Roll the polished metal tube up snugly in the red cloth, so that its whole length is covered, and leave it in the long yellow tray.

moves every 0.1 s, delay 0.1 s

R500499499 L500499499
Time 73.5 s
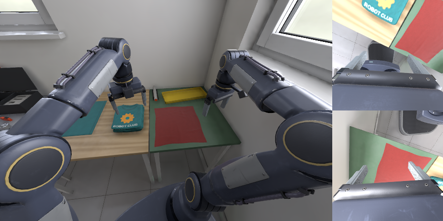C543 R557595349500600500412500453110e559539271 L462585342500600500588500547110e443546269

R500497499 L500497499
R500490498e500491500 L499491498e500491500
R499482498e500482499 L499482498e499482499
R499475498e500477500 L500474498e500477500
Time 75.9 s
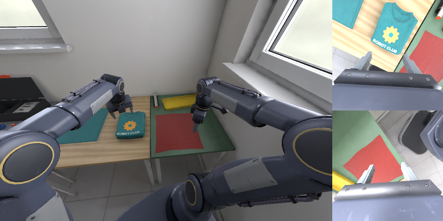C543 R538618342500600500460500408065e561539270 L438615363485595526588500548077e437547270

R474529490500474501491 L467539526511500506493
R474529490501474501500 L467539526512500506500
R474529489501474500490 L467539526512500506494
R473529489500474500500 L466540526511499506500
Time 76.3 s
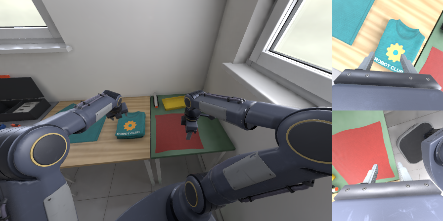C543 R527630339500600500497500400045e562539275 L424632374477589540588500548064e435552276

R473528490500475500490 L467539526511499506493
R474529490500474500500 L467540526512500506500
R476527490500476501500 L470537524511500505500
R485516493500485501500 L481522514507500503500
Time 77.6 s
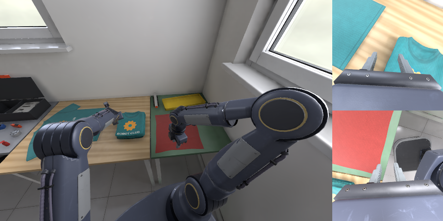C543 R514646334500600500542500409032e558540289 L407653388469576556587500549056e436565290

hold
B502498496
B507494484
B514487467
B520480451
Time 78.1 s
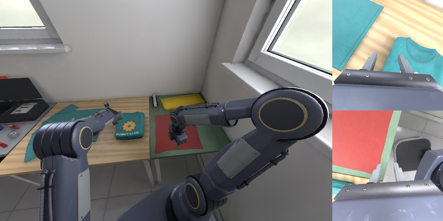C543 R514646334500600500542500409032e558540290 L407652388469576557587499549056e436565291

B525475439
B527472432
B528471431
B526473436
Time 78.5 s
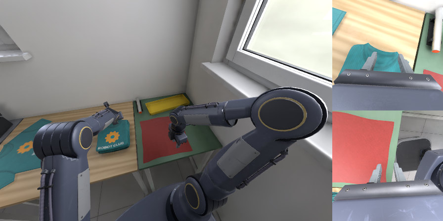C543 R514646334500600500542500409032e558540289 L407653388469577556587499549056e436565290

B522478446
B516484458
R499498498 B510491475
hold
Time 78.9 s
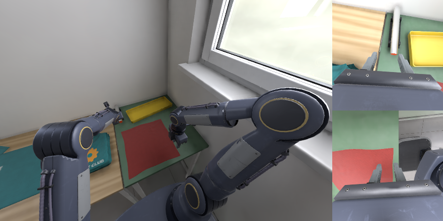C543 R514646333499600500542500409032e558540288 L407653387469577556587500549056e436564289

hold
hold
hold
hold
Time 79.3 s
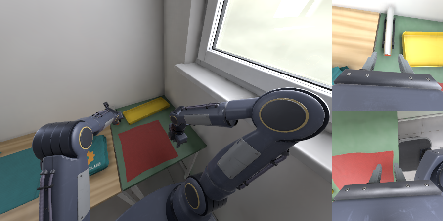C543 R514645334500600500542500409032e558540289 L407652388469576556587500549056e436564290

hold
hold
L491507515500500500497
L482515531500500500496
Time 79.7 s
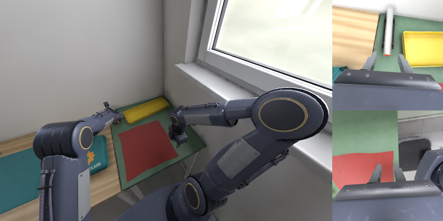C543 R514646334500600500542500409032e558540289 L407653388469577556587500549056e436565290

L476521538
L478519536
L481519531
L484520526501500501494
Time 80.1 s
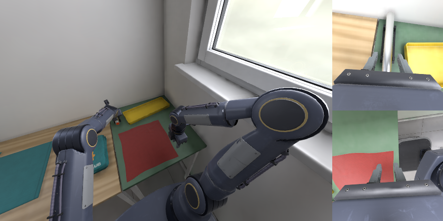C543 R514646334500600500542500409032e558540289 L399660402469577556587500549052e428581299

L488521521
L491519516
L495511509
L498503502
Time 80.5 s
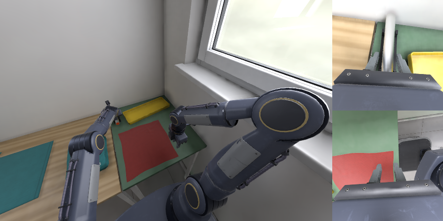C543 R514646334500600500542500409032e558540289 L393670412468577556587500549046e425599305

hold
L500499499500500500460
L500498499500500500460
L500499498500500500460
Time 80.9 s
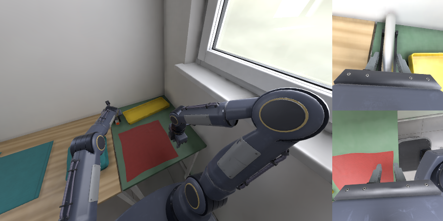C543 R514646334500600500542500409032e558540289 L393670412468577556587500549046e425601306

hold
L500499499
L500499499500500500468
hold
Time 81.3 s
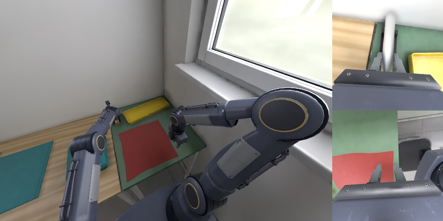C543 R514646334500600500542500409032e558540289 L393670412468576556587500549030e425601306

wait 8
L501499498
hold
hold
hold
L504477494500501499500
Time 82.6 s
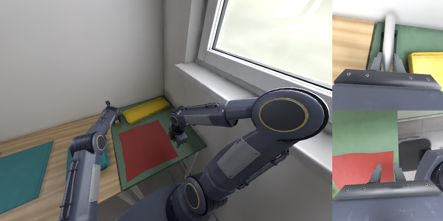C543 R514646334500600500542500409032e558540289 L394670412468576556587500549029e425600306

L510458488500504499500
L521462479501512500500
L531486469500519500500
L536500463500523500500
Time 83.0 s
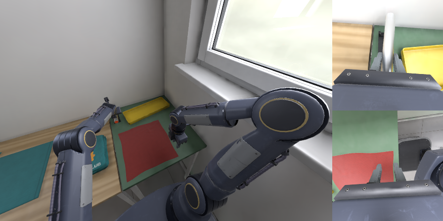C543 R514646334500600500542500409032e558540289 L400659406475576559592500539029e424586301

L541502460500526500500
L543504457500528500500
L544503456500528499500
L545504455500528500500
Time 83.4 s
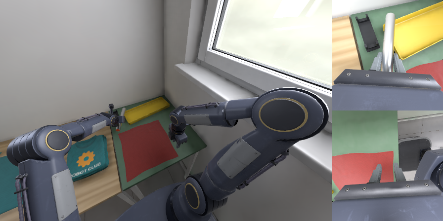C543 R514646334500600500542500409032e558540289 L417660389498576564600500502029e417571289

L544504456500528500500
L544504456499528500500
L543503456500528499500
L544503454500529499500
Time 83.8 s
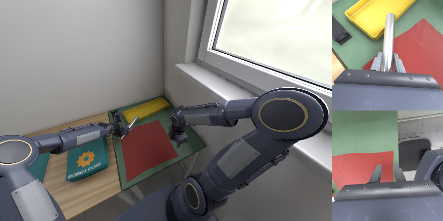C543 R514646334500600500542500409032e558540289 L435662371523577560593501463029e403568279

L543504453500529499500
L543504454500528500500
L544504453500528500500
L542503454500528499500e479526497
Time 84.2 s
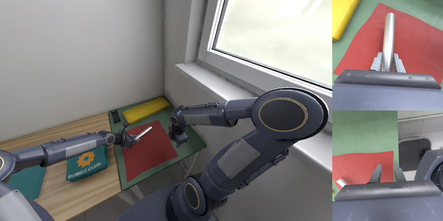C543 R514646334500600500542500409032e558540289 L454663352545577545570501429029e390574272

L542504452500528499500e481528500
L530503465500521499500e489520502
L514501484e496510502
L503500496
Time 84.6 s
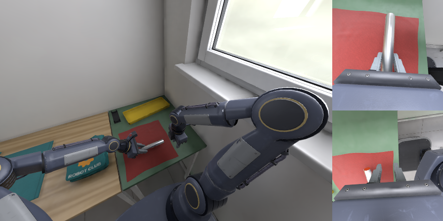C543 R514646334500600500542500409032e558540289 L468665336558577528543500410029e384582272

L500499499500500500500
hold
L500506500
L499517501
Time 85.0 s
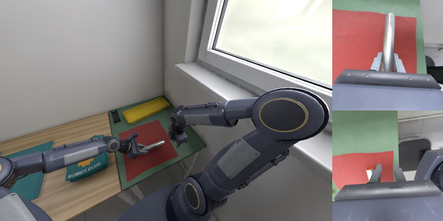C543 R514645334500600500542500409032e558540289 L468665335558577527542500409029e384583272

L499520501
L499515500500500500517
L500507499
hold
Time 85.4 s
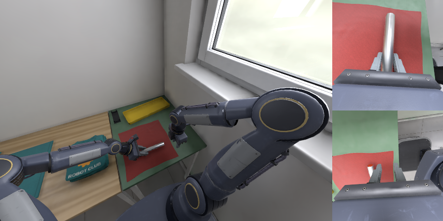C543 R514645334500600500542500409032e558540289 L468672336558577527542500409029e384587275

hold
L500500499
hold
hold
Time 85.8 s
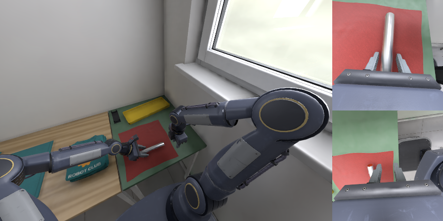C543 R514645334500600500542500409032e558540289 L468673336558577527542500409046e384587275

R500501499 L500496499
R499508498 L495483496
R499517497 L489471491499500503496
R499522496 L483475479495500511500
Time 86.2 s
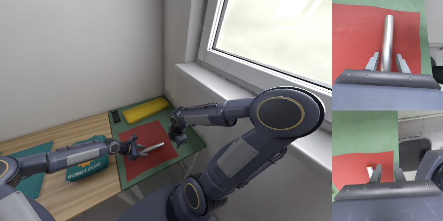C543 R514648334500600500542500409032e558540290 L466668335558577527542500409046e383586273

R499522496 L482488469491500518492
R499521497 L481498464490500522500
R498521497 L479503462489500523496
R498521497 L479504462489500524500
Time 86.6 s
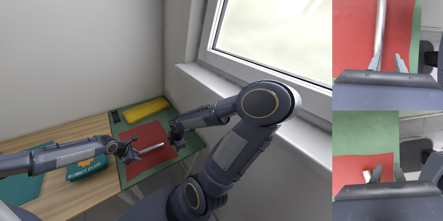C543 R513657333500600500542500409032e555541298 L459664322536592517542500409035e391568266

R498521497 L480504462489500523500
R499522496 L485509461490500521500e524485505
R498520496 L490515462492500517500
R499512497 L495512475495500510500
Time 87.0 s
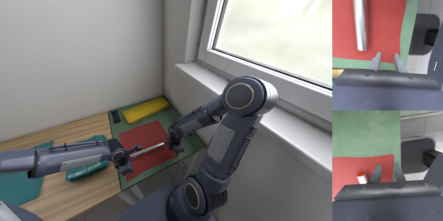C543 R512667332500600500542500409032e551543307 L451667307506600503543500410035e402557265

R500504499 L499504490498500504497
R500500499
hold
hold
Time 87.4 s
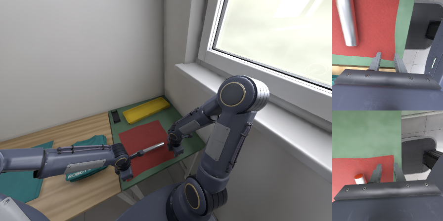C543 R512669331500600500542500409032e549545310 L451669303500600500543500410035e406556267

hold
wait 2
R498508499 L499508496
R497516498 L498516493500501500500
R497516498 L498517494
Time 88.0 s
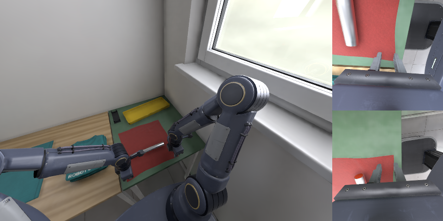C543 R512670331500600500542500409032e548545312 L450670302500600500543500410032e406557268

R499511499500500500492 L499511497500500500492
R500505500 L500505500
R500503501500501500490 L499504501500500500490
R499503502 L498504502
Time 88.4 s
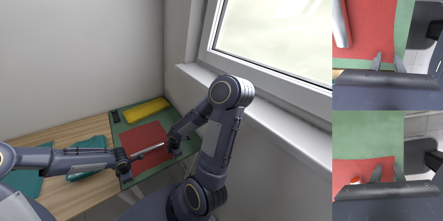C543 R511675331500600500543500410032e545547317 L450675301500600500542500409032e406559271

R499503503 L498504502500500500490
R499503503500500500490 L498504502500500500490
R499503503500500500490 L498504502500500500493
R499503503500500500493 L498504502500500500494
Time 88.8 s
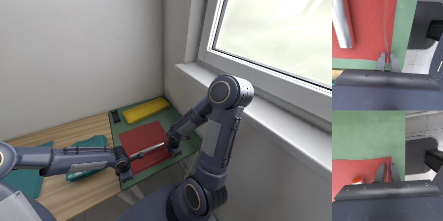C543 R510675333500600500542500409013e545547317 L450675302500600500542500409012e406559271

R499503503501500500494 L498504502
hold
L498504501
hold
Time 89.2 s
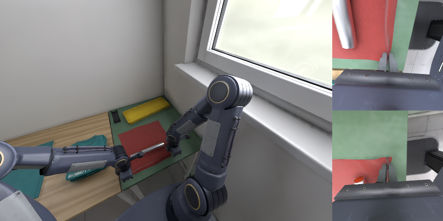C543 R510675333500600500542500409005e544548318 L449675303500600500542500409005e406559272

hold
hold
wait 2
R498494507 L494494508
R496484513 L490485516
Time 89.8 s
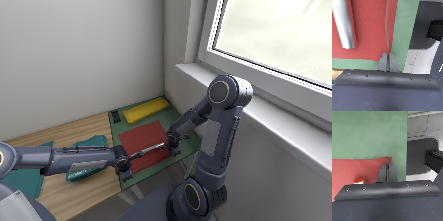C543 R510674333500600500542500409004e544548317 L449674303500600500542500409004e405559272

R494478516500500500495 L490479519500500500495
R493478516 L491478518
R491483519 L490483520
R489489523 L489489523
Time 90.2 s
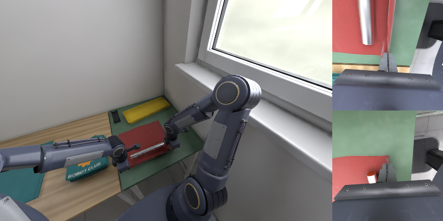C543 R507666340500600500542500409002e547546314 L445666311500600500542500409002e403558268

R488494525 L488495524
R488498525 L488498524
R488500525 L488500524
R489503524 L488502524
